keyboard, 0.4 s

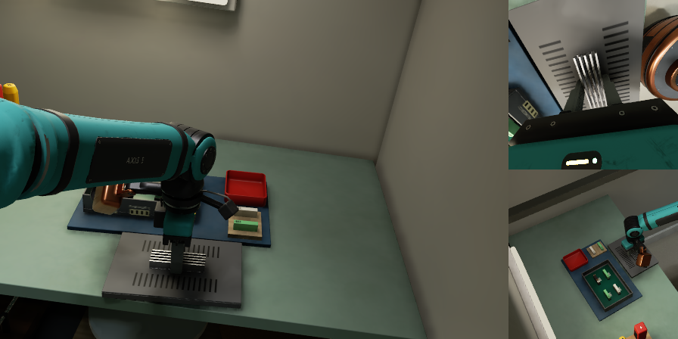R -63 623 739, 0 100 -1, 1 -1 -100, 33. Camera 653, 6 49 87, 99 -12 0

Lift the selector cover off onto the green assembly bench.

> f1 w1 z21
